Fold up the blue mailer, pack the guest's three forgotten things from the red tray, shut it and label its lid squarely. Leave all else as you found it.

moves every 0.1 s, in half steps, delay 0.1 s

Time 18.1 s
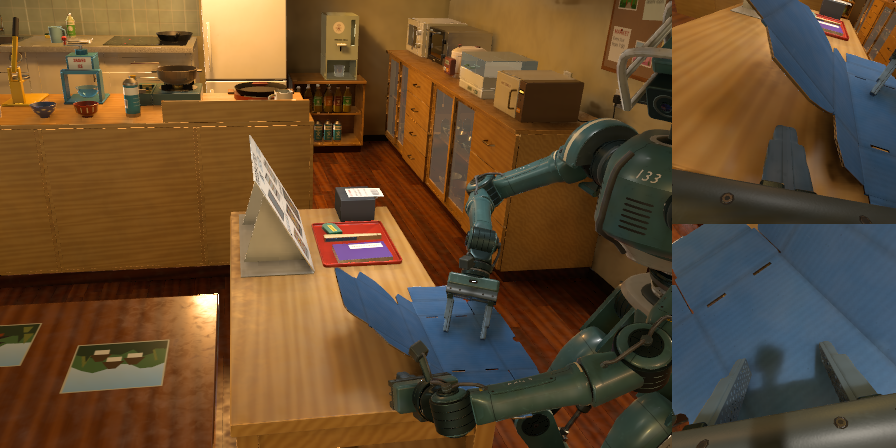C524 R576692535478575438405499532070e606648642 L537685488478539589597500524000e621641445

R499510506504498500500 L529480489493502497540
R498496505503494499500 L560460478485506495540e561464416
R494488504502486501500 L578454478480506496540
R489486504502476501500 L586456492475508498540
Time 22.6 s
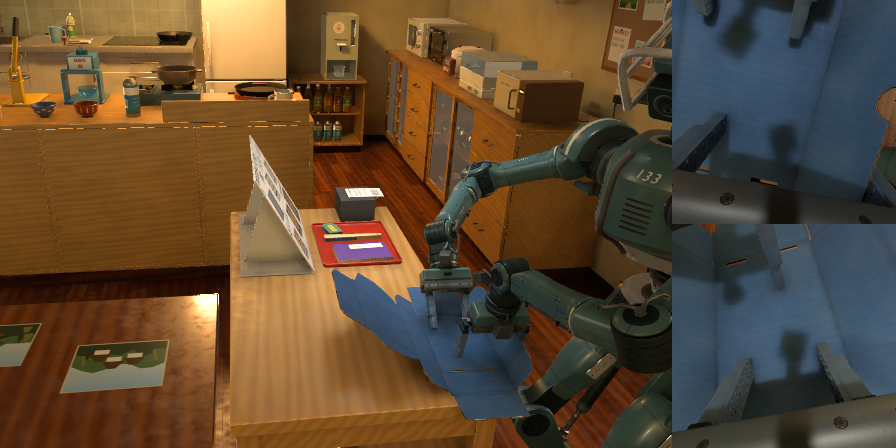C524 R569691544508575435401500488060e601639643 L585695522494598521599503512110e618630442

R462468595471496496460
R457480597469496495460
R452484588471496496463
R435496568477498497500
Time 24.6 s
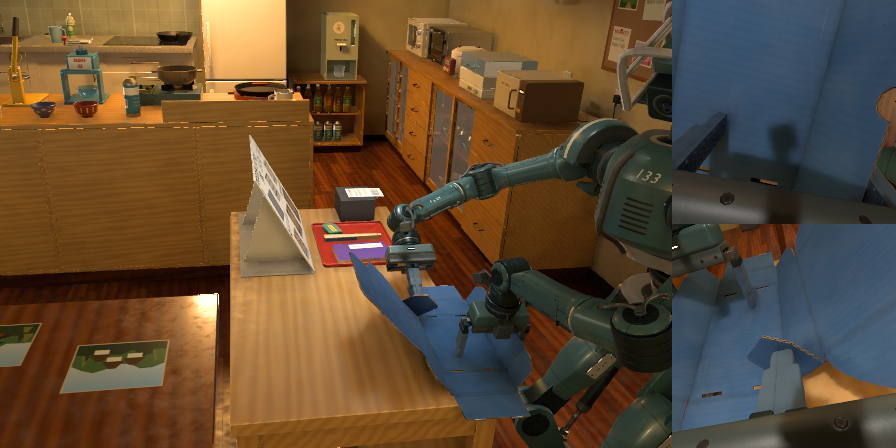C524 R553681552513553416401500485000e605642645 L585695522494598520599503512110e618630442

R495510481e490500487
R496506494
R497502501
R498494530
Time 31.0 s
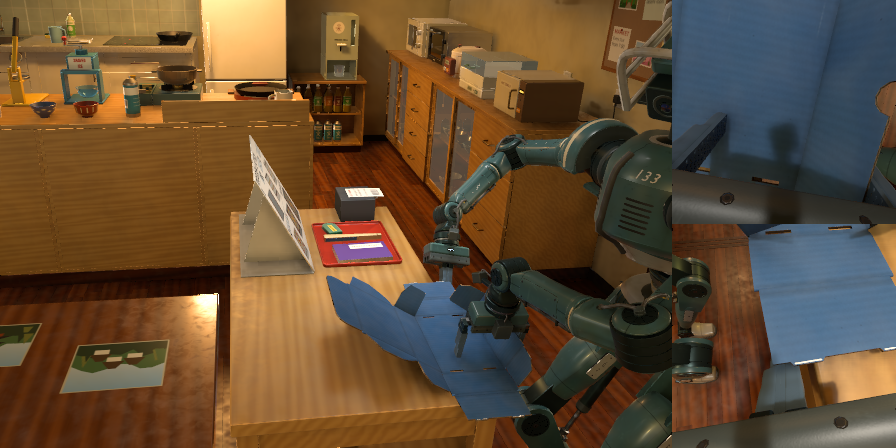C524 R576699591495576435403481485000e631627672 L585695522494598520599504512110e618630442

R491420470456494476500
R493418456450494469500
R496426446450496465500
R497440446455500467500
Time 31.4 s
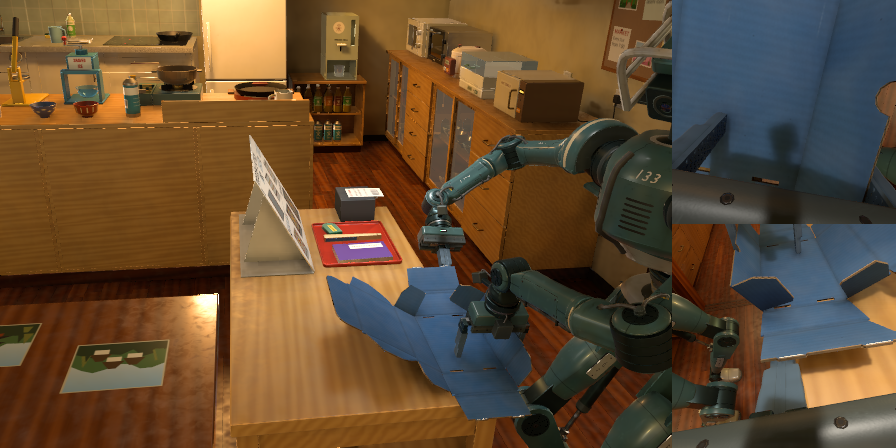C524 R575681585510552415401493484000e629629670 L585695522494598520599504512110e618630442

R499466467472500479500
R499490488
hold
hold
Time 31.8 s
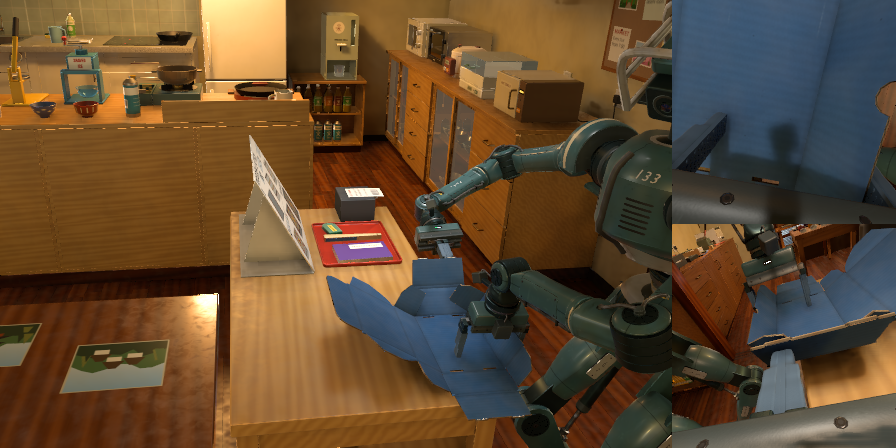C524 R574673578517531406401505484000e626634667 L585695522494598520599504512110e618630442

R473510497502502495540
R445518495505502489540
R434522495505502485540
R434522495505504485540
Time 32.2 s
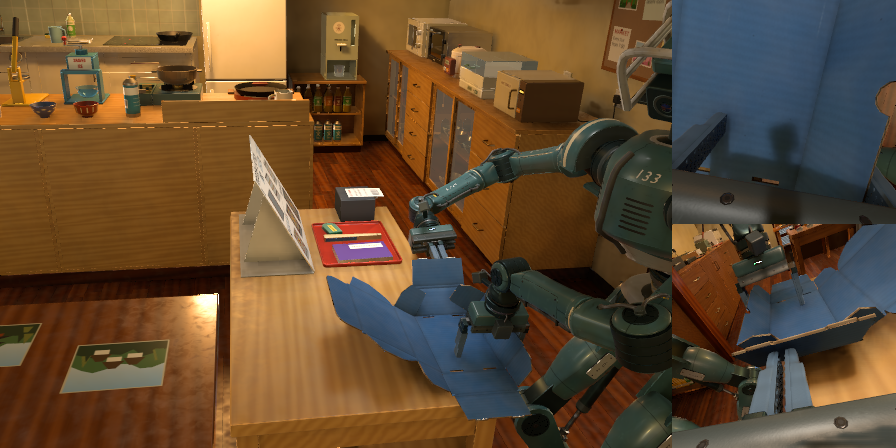C524 R569675578517531407402509485009e622637664 L585695522494598520599504512110e618630442

R436520496505504485540
R436520496506502487540
R434520495506502487540
R434520495505504485540
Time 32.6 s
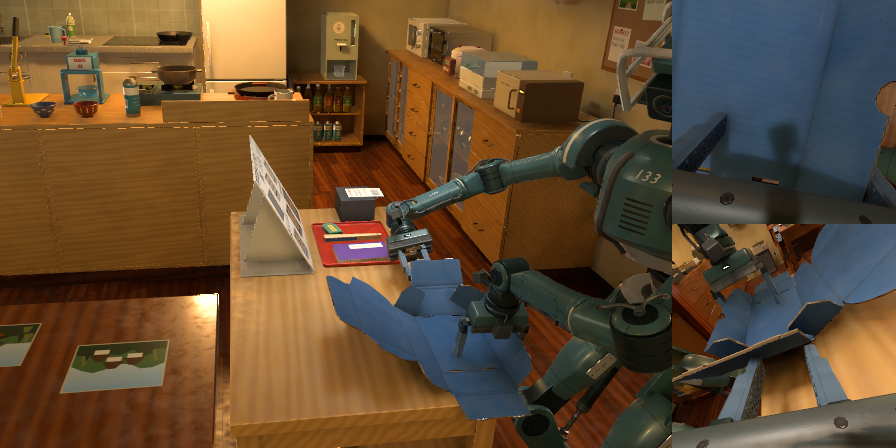C524 R555679577519532407403521487045e612641654 L585695522494598520599504512110e618630442

R434522497505504485540
R439520495506504487540
R464510478503502493538
R492500459
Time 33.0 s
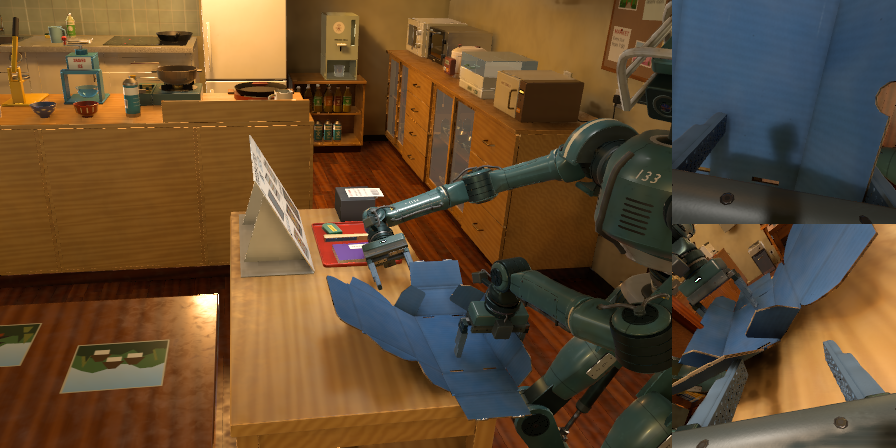C524 R541683576521533408406532490082e600643638 L585695522494598520599504512110e618630442

R504494451
R507494450e501496503
R507496450
R505498454
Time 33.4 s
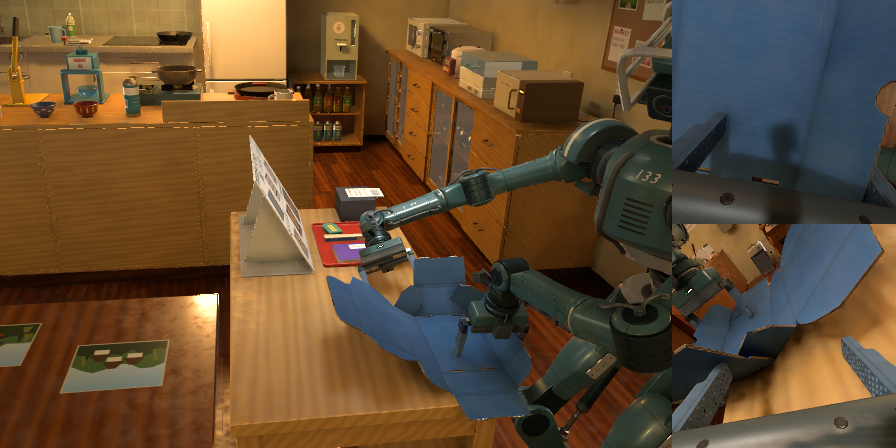C524 R541682567522533408406533490110e598643636 L585695522494598520599504512110e618630442

R505500459
R504502467
R502502481
R499502493
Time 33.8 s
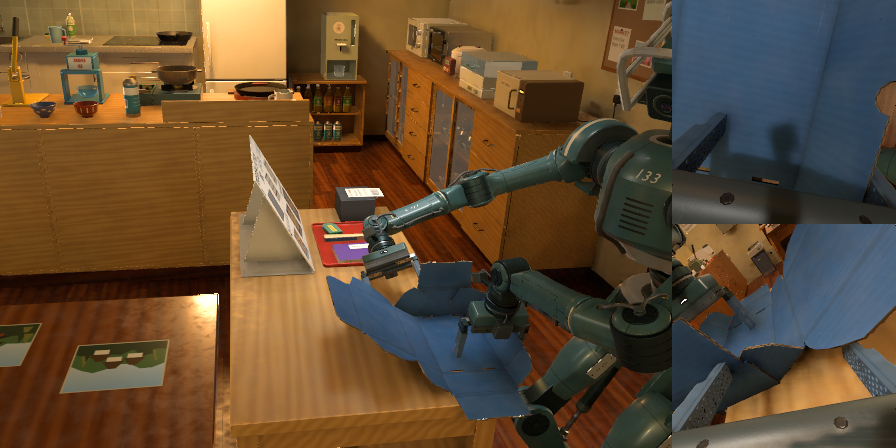C524 R542681558522533408406533490110e598643634 L585695522494598520599504512110e618630442

hold
R498502499
R498500499500500500460 L503516497501500492474
R494490493493492501460 L494516499501498487500
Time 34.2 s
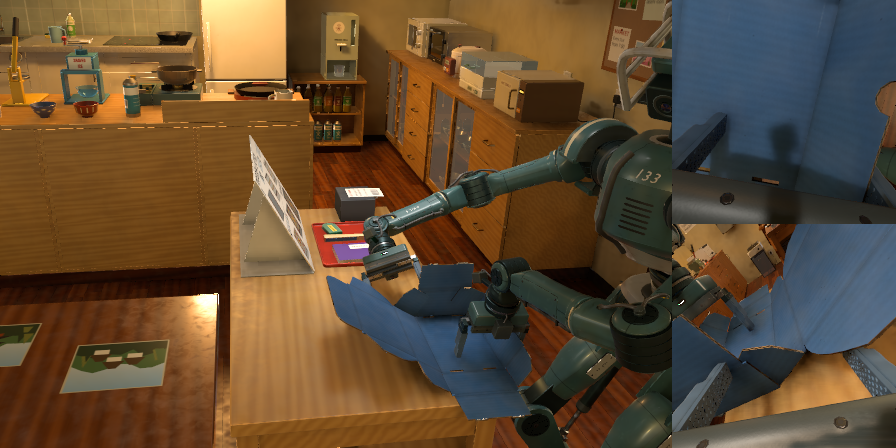C524 R542681557522533408406533490109e598643634 L585695522494598520599504512110e618630442

R493476486486482502460 L485516500502496486500
R502468486488478508460 L487516501502496486500
R513466490492482514460 L491516500502498486500
R522470499492486518460
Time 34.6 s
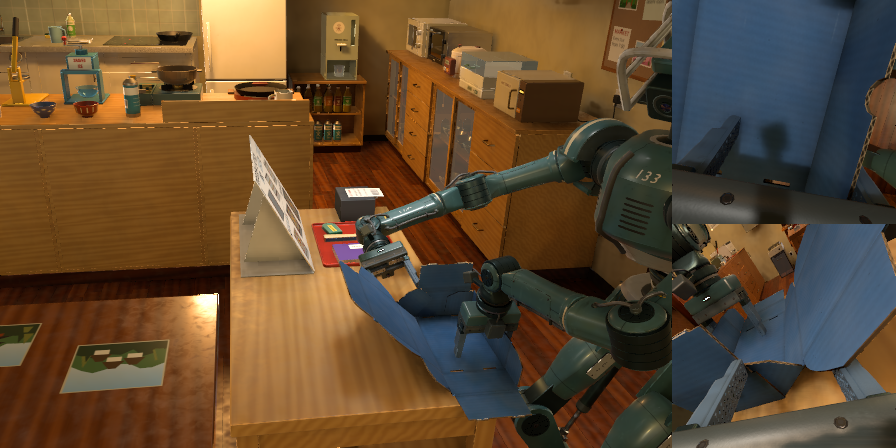C524 R542676555532527409407527476073e594642627 L582694522497598521599499514084e617630443

R527476503494490519467
R529482504496494518500
R529486504496498518500
R528490506497500516500
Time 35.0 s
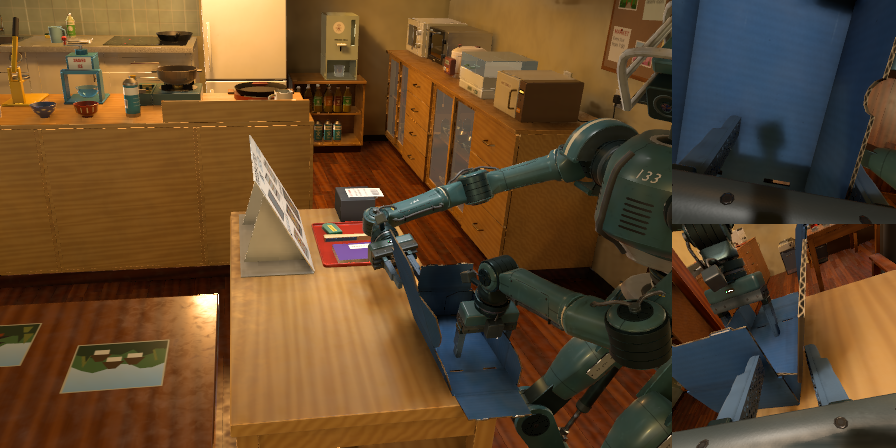C524 R549671556533529410406513469038e597642634 L581694522499598521599498515084e616629443

R527494508498500514500
R523500508497502512500
R516502507498504510500
R511502505499504506500
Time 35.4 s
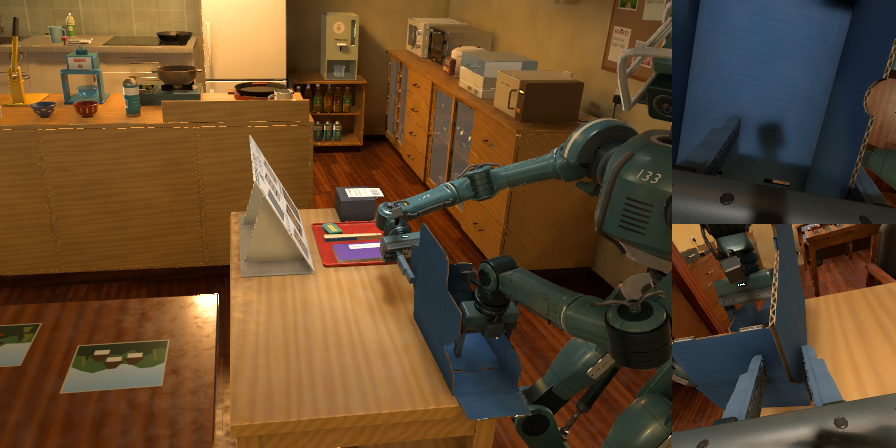C524 R554670557529531409404502471036e603642643 L581694522499598521599498515084e616629443

R509500500499504502500
R507494484498504499500
R506490466495504498500
R506498461493506497500
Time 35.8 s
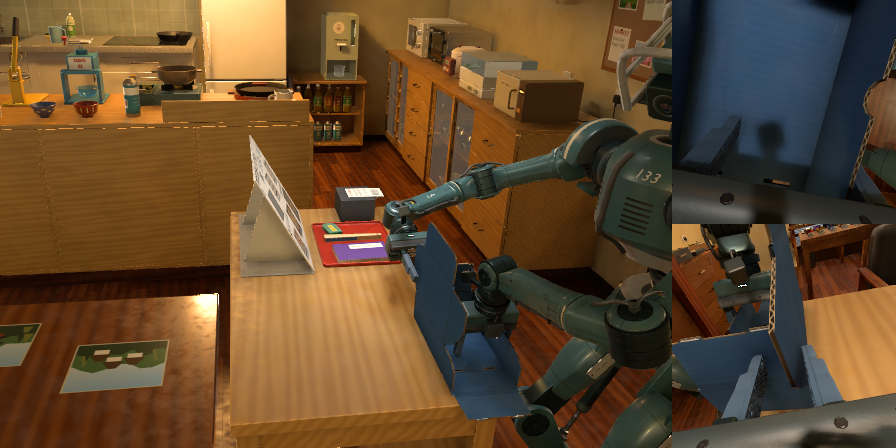C524 R556669556524530408403499474036e606642646 L581694522499598521599498515084e616629443

R506512467493508497500
R505520474493508497500
R505524478493508497500
R504530482493508497500
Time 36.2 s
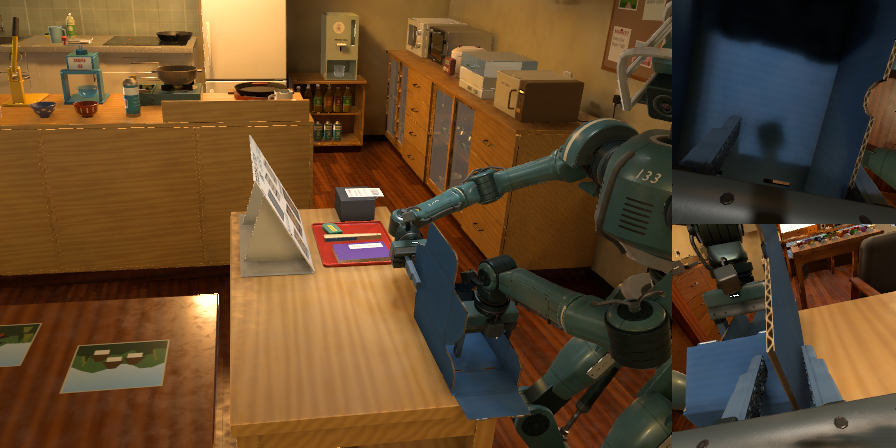C524 R557670550519525405402499480036e607645645 L581694522499598521599498515084e616629443

R503534488493508497500
R502532495495506498500 L500520500
R503526497
R503520499501500498500
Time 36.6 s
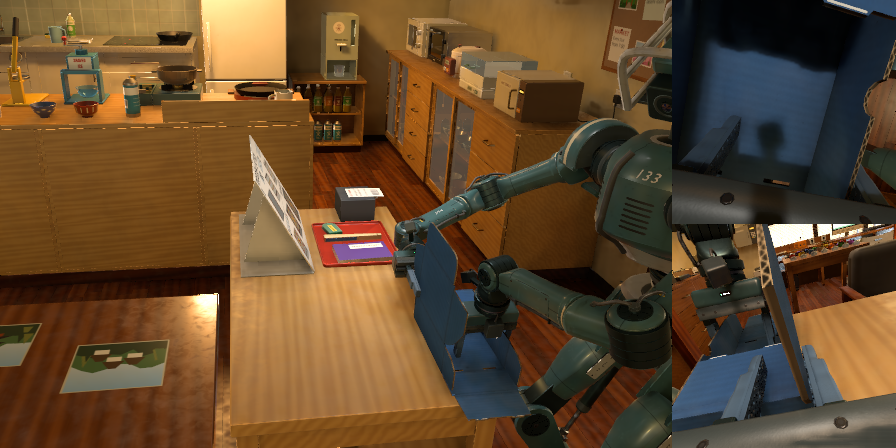C524 R557674549513519403401499486037e610649645 L581694522499598521599498515084e616629444

R503516499501500498500
hold
hold
hold
L504500500
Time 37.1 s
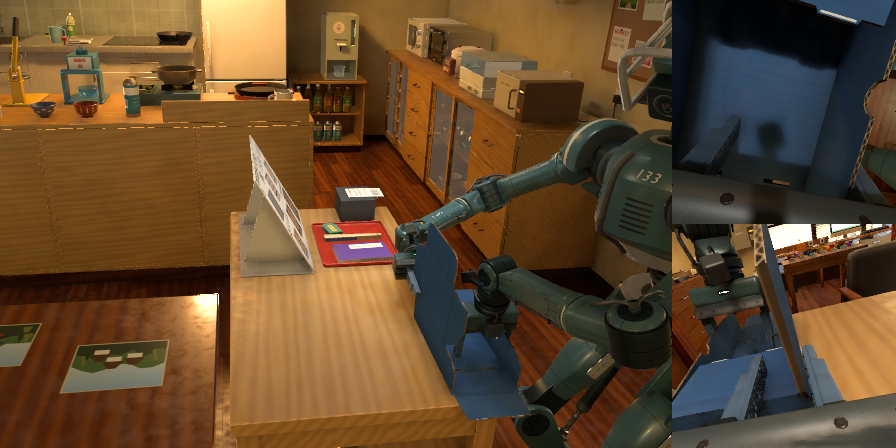C524 R557675549513518402401499487037e610650644 L581694522499598521599498515084e616629444

L505476502
L503434508502498495500
L501404513502492496500e487454499
L495418522502476501500e484458506
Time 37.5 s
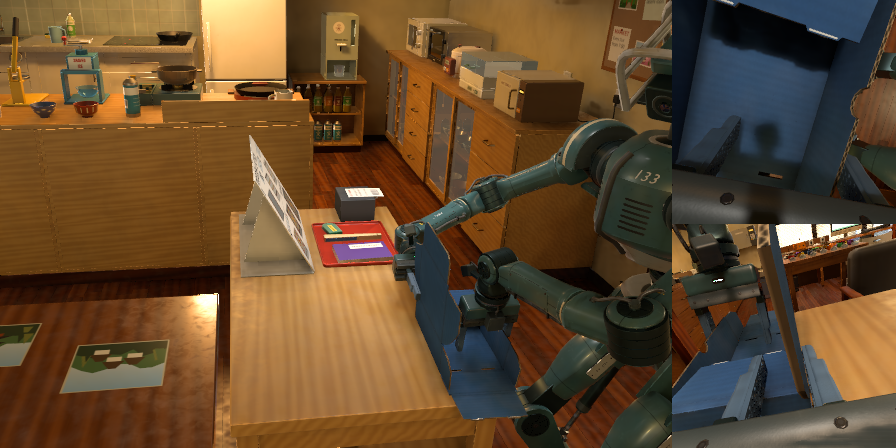C524 R557676549513518403401500487036e610651645 L582687523501598521599496515084e615627443

L489446535503458503500
L488472543505442504500
L487484544504434506500
L485492544503430508500
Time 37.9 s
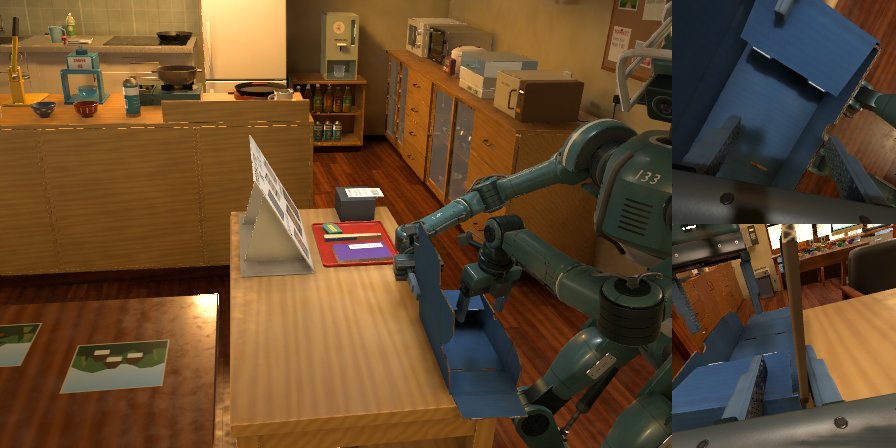C524 R557676549513519403401500486036e610651645 L580674529492597522590497543084e612621446

L484494546503428508500
L485496548504428506500
L484502552504428506500
L482510560502428505500
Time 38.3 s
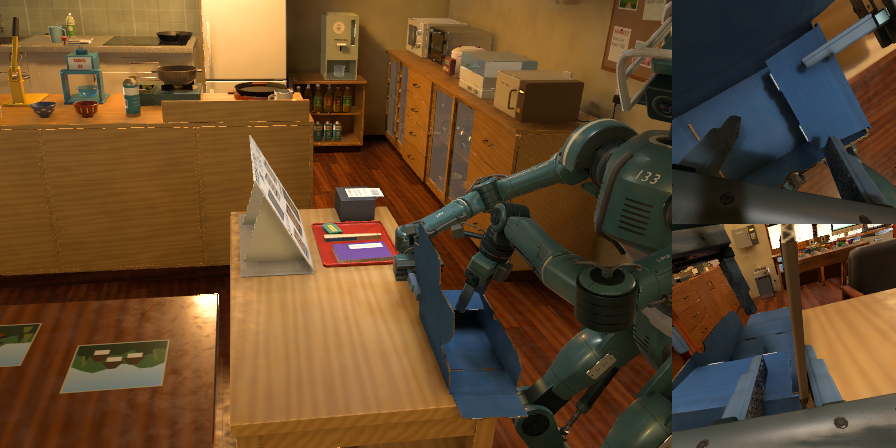C524 R557676549513519403401500486036e610651645 L577672540476596516556500583084e606621456

L480518565500428504500
L480522570500428504500
L482522564500432504500
L491514540501458503500
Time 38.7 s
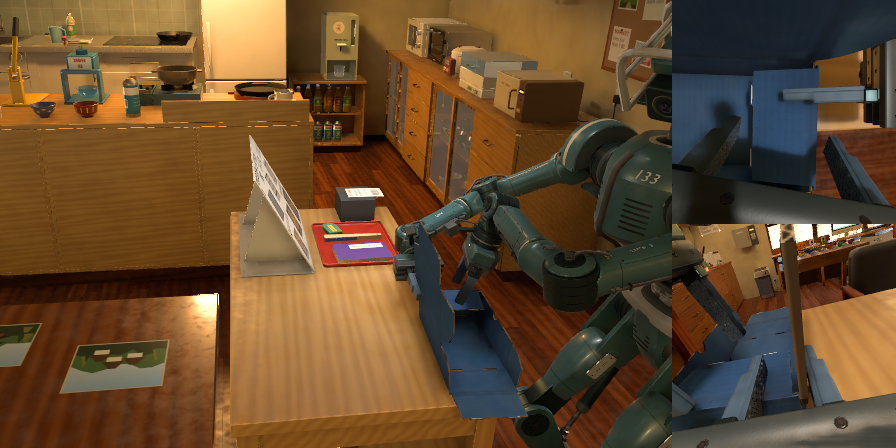C524 R557676549513519403401500486036e610651645 L573675554467594501505501600084e601625478

hold
L500500500502498501500
hold
hold
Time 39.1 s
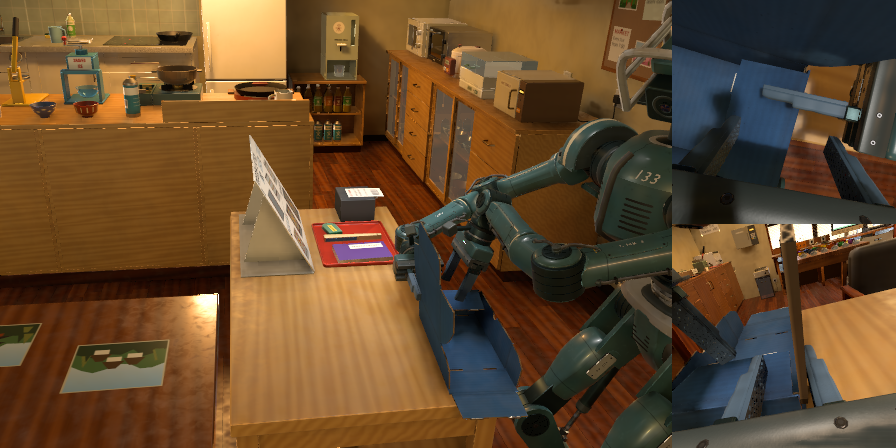C524 R557676549513519403401500486036e610651645 L572677559466594495486500599084e600627486

R508500506502506501500 L508516492500506500472
R516498514500510500500 L515530485500512500500
R513496521500508500500 L513530490500510500500
R502492525 L503522499
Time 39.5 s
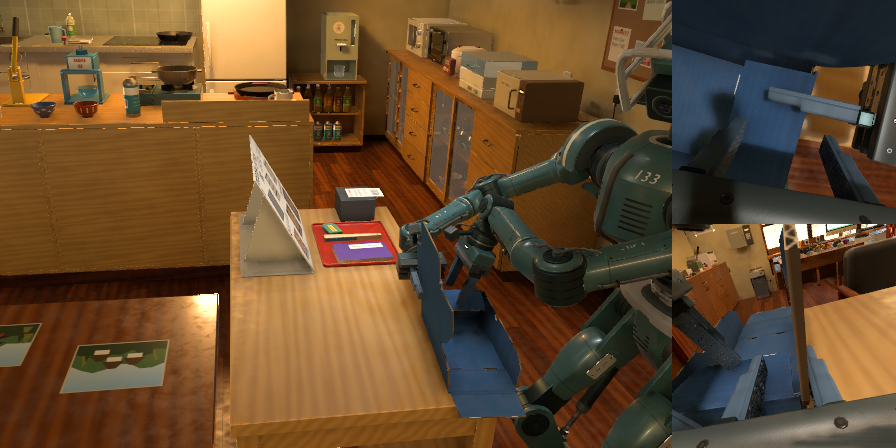C524 R559676550510519402400500490036e613650648 L574680558466594497490500599070e601628483

R497490527 L498520505
R497490523e501484513 L499520508
R498494514 L500518509
R499496506 L499520508
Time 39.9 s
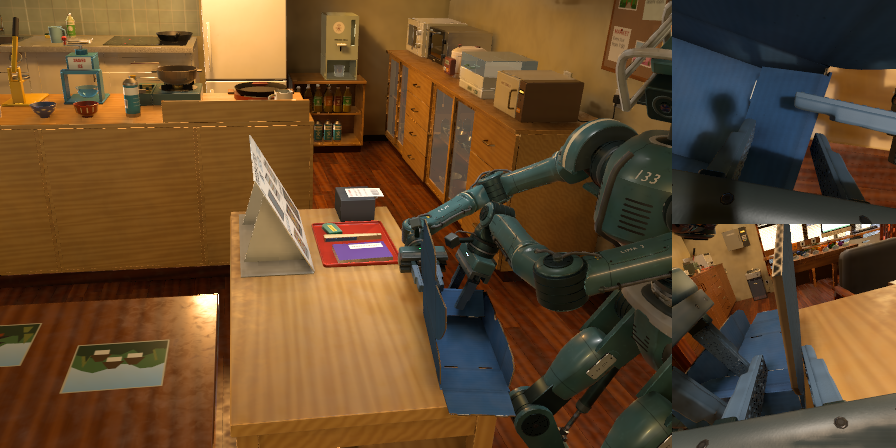C524 R559674555508519402400500492036e615648652 L574684558466594497492500600056e601630484

R499500502 L492534508
L487546510
L488540508
L489526504
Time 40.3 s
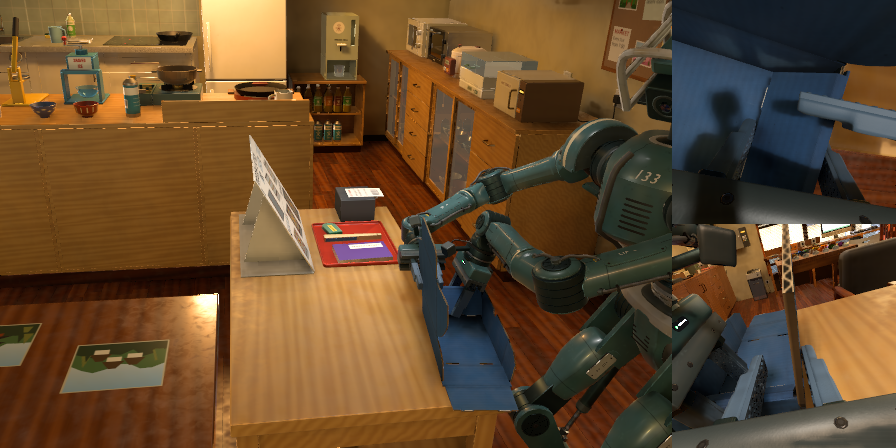C524 R559673556508519402400500492036e615647652 L573691560466594497492500600056e602633486

L495516502
L497512501
hold
hold
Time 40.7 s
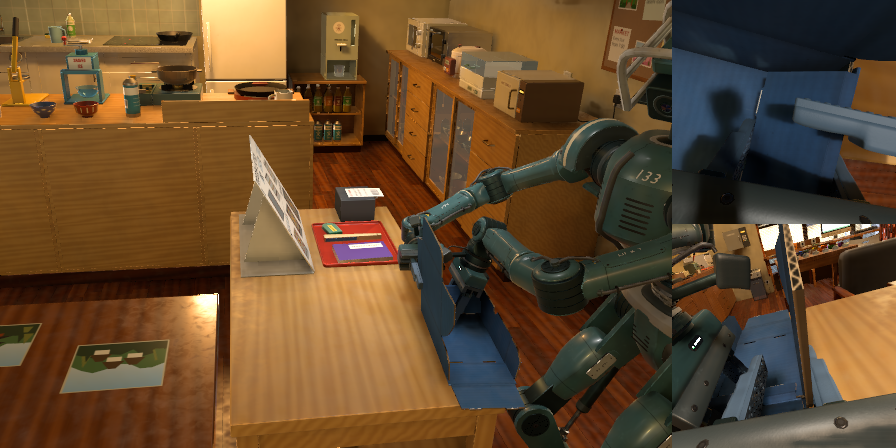C524 R559673556508519402400500492036e615647652 L572693560466594497492500600056e602634487

L499506502503500499460
L499500502503500499460
L497498501502500501490
L499498497502500501490
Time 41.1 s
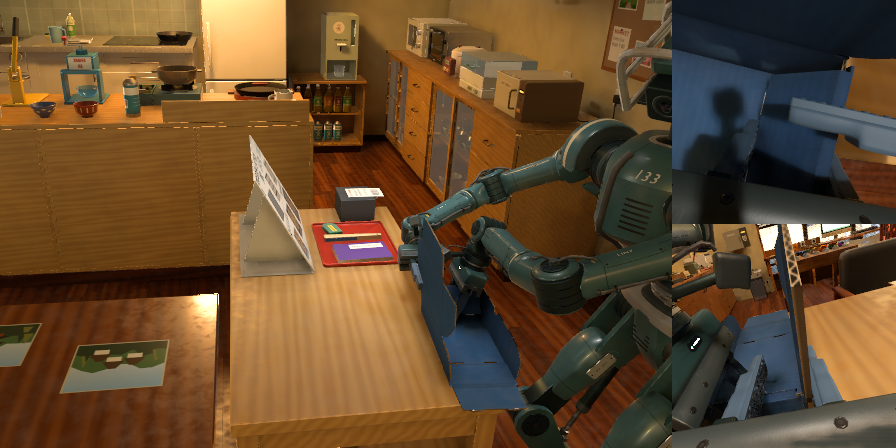C524 R559674556508519402400500492036e615647652 L572693561466594496492501600044e602634488

L500498496502500501490
L501498498502500501466
L500500500
hold
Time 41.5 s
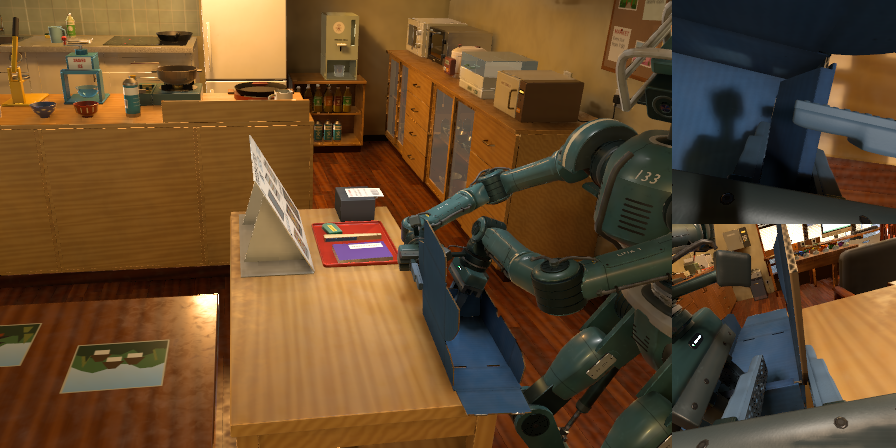C524 R559673556508519402400500491036e615647652 L572693560466594496492501600026e602634487

hold
hold
hold
L500500500500500500497
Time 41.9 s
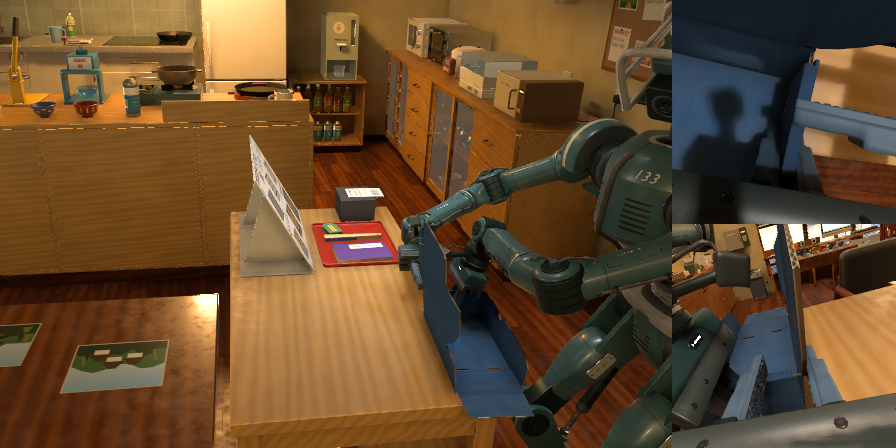C524 R559674556508519402400500492036e615647652 L572693560466594497492500600009e602634487

hold
L500498500
hold
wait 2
R512502492
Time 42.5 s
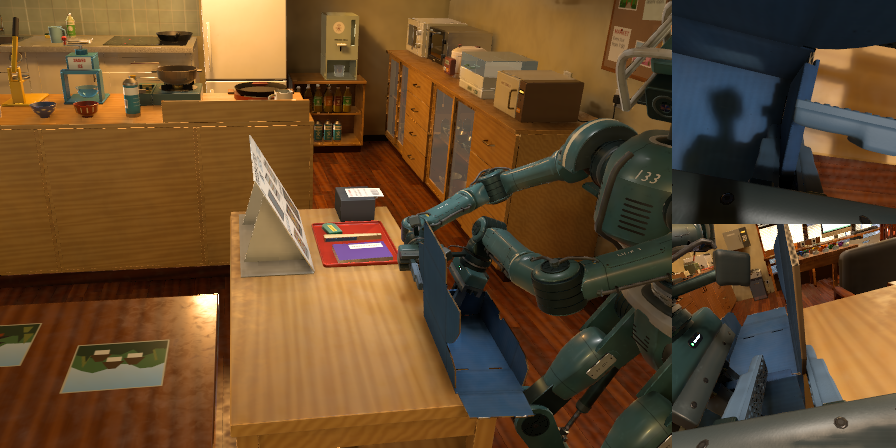C524 R559673556508519402400500492036e615647652 L572693560466594497492500600009e602634487

R522506486
R520510485 L500500500500500500500
R512514488
R506516492 L497498501
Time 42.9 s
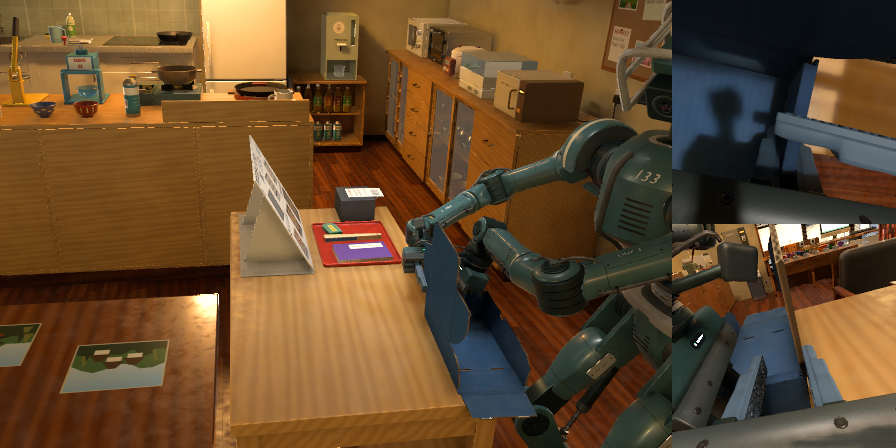C524 R562675554507519402400500492036e616648653 L572693560466594497491500600009e602634487

R503518497
hold
hold
R505520498 L497498501502500501521
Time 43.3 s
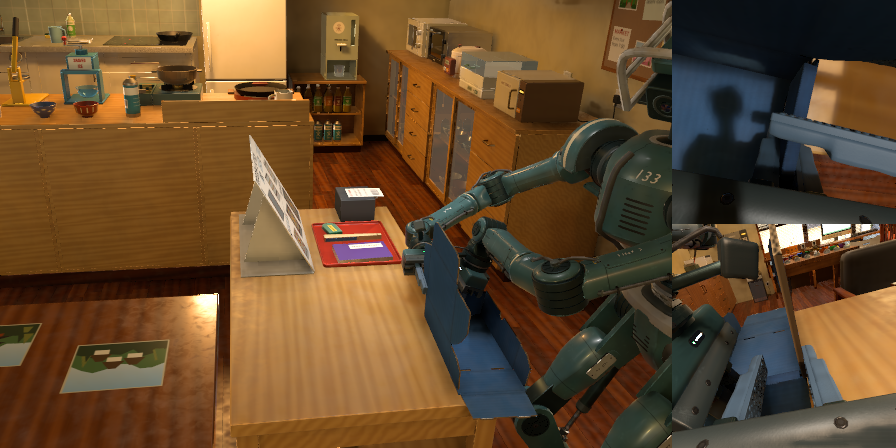C524 R562675554508518402400500492036e616649652 L572693560466594497491500600009e602634487

R505524498
R505528498
R504530500
R504530500
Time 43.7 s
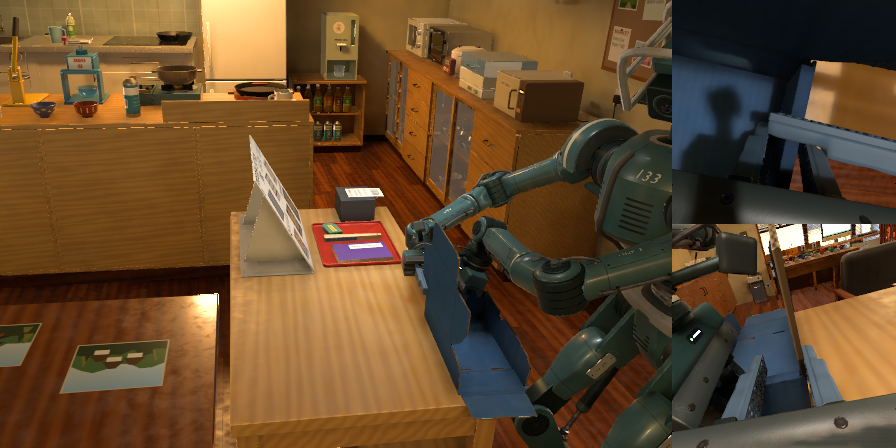C524 R562675553508517402400500492036e616649651 L572693560466594498491499600030e602634486

R504526500 L502496501
R501506503 L514466502
R497488512504500502500 L530432502
R492480549504502502500 L538418504
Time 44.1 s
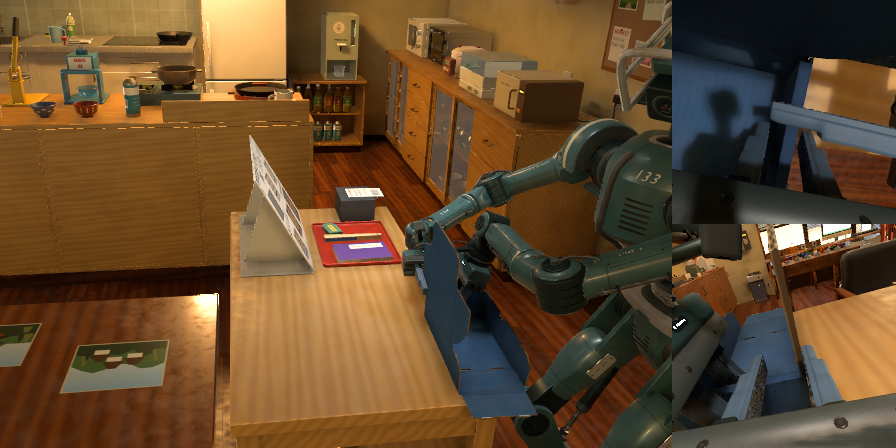C524 R562675554508518402400501492036e616649651 L574688560466594498491499600030e602633486

R487482584506506501500 L540418498497504501500
R491490584519516497500 L537424462499526502500
R499490561532526492500 L529434419500548504500
R506486540542536490500 L524458391502560510500
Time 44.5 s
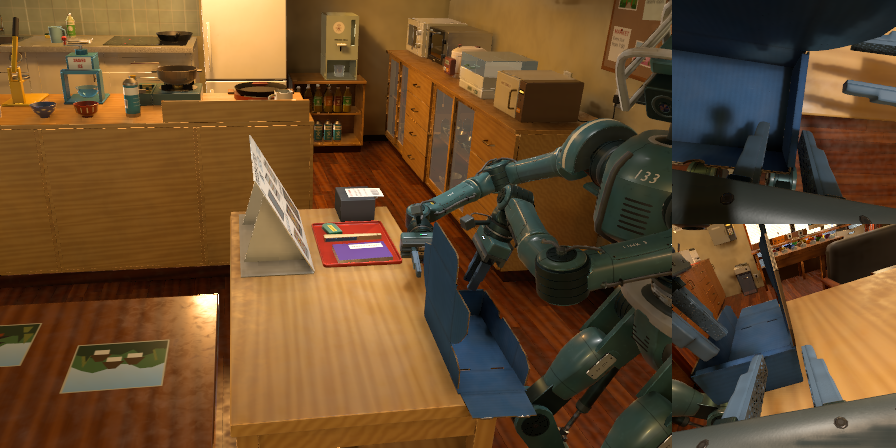C524 R560672569500527404400502501036e621642660 L582671555465593502504500600030e600625481

R510486531547542488500 L522482385505564513500
R510486526544540489500e516416533 L513496392507560514500
R509486524540536489500 L504502401509554515500
R510488522536534488500 L499504408511550516500
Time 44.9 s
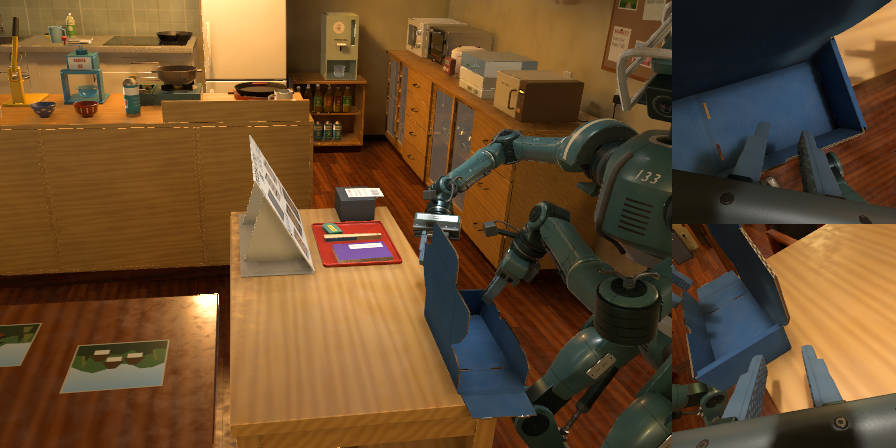C524 R562669576478558421405505531036e626624670 L585667531461589523548498588030e612621447

R512490516533536489500 L495506408513548515500e624480387
R514492513532536488500 L492506405513546515500e626468407
R514494502525538487500 L490504408513544515500
R515498487518538488500 L491504417513540515500
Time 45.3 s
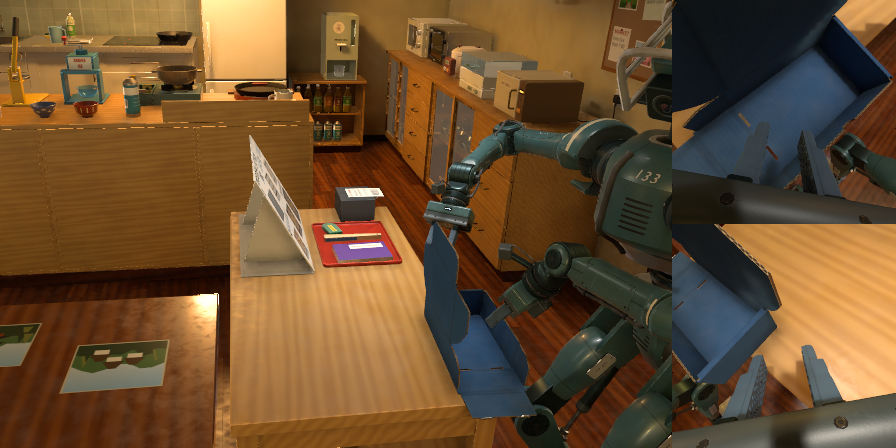C524 R565666579467577445417503555036e626618671 L584668511464582545576497565030e638617421

R516502479514538489500 L493504422511538514500
R519504471510540487500 L495502432510534513500
R528504458510552483500 L497500462505520509500
R534504447511562481500
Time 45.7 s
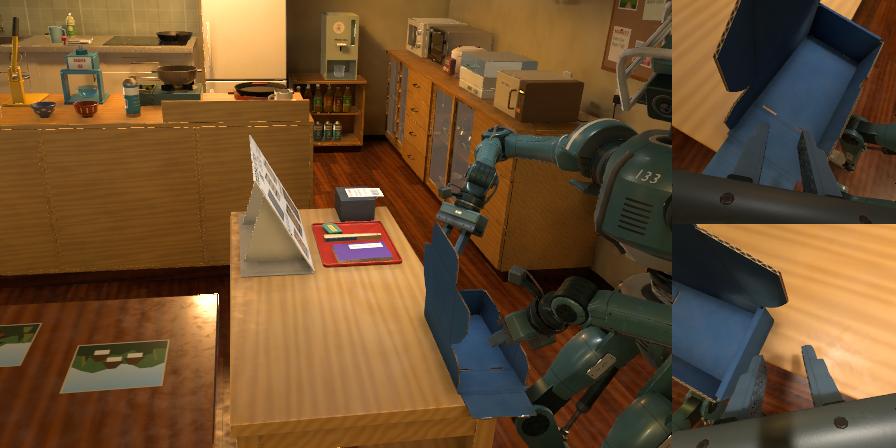C524 R570667573461585464437503578036e617621666 L583669495471574560590500544030e655616414

R538506443513566481500e398522389
R537514446513562481500e409514383
R524530456511552485500e439524401
R514540469507538488500e466528428
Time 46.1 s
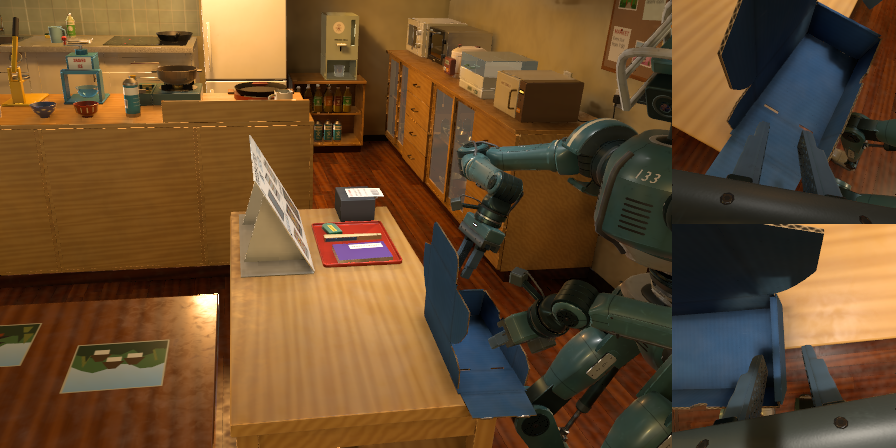C524 R577669561462592490479502598036e597626644 L583669495471574560590500543030e656616414

R506526485503520493500
R502508496
hold
hold
hold
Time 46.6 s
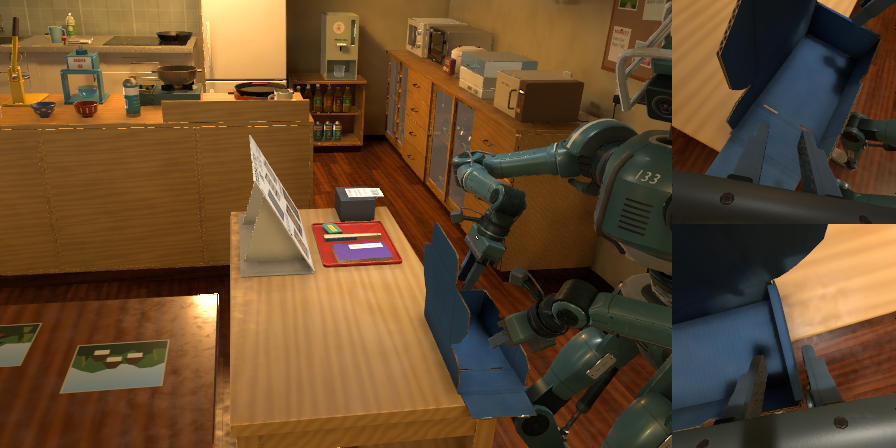C524 R578674558466594497492500600036e592630635 L583669495471574560590500543030e656616414

hold
hold
R502500501
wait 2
R498510504500498500500 L479518478505510502470
R498520505 L460536458509520504500
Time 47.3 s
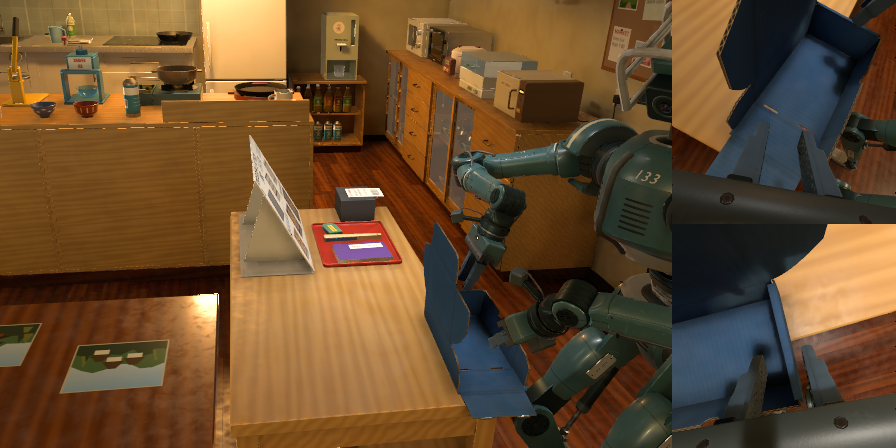C524 R578674559466594497491500600036e592630635 L583669495471574560590500543030e656616414

R496526505 L450544454512522503500
R493532501 L449540462511522505500
R489552500 L441538474511520505500
R486566498 L438536486511516505500
